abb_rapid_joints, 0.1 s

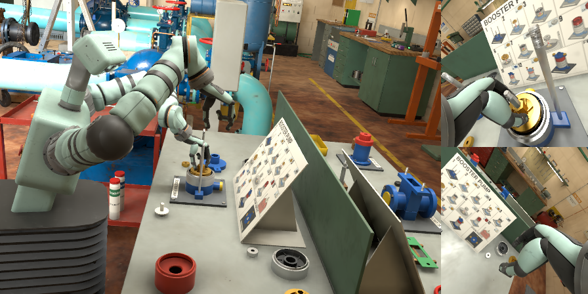R joints 152 99 -90 110 137 -120 95, 468 -331 355, 0 1 -100, 97 -26 0, 25, tips 13 13 104, 13 64 105, 5 37 62. L joints 118 44 -87 116 91 -97 153, 524 -14 101, 8 -25 -96, -96 -27 -1, 18, tips 13 -18 104, 13 -60 105, 5 -36 61. Torso joints 126. Base. Camera 150 -1307 690, 30 89 -36, 95 -28 10
T_ROB_R: MoveAbsJ [152.0,98.8,-90.3,109.6,137.4,-120.4,95.4], vmax, fine, tool0;
T_ROB_R: g_MoveTo 24.7;
T_ROB_R: Set_thumb [12.9,13.3,104.5];
T_ROB_R: Set_index [12.7,64.4,105.1];
T_ROB_R: Set_middle [5.1,36.8,62.2];
T_ROB_L: MoveAbsJ [118.2,44.3,-86.6,115.9,90.8,-96.5,153.2], vmax, fine, tool0;
T_ROB_L: g_MoveTo 17.7;
T_ROB_L: Set_thumb [12.9,-17.9,104.5];
T_ROB_L: Set_index [12.9,-60.1,105.4];
T_ROB_L: Set_middle [5.2,-36.3,61.3];
Set_torso [126.0];
Set_base [0.0,0.0,0.0];

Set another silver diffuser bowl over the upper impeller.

T_ROB_R: MoveAbsJ [152.1,98.9,-90.3,109.6,137.4,-120.5,95.5], vmax, fine, tool0;
T_ROB_R: g_MoveTo 24.5;
T_ROB_R: Set_thumb [12.8,13.6,104.4];
T_ROB_R: Set_middle [5.1,37.0,62.2];
T_ROB_L: MoveAbsJ [119.6,44.9,-86.0,115.9,92.7,-96.9,152.7], vmax, fine, tool0;
T_ROB_L: g_MoveTo 22.1;
T_ROB_L: Set_thumb [12.9,-12.9,104.5];
T_ROB_L: Set_index [12.9,-66.1,105.4];
T_ROB_L: Set_middle [5.2,-36.3,62.3];
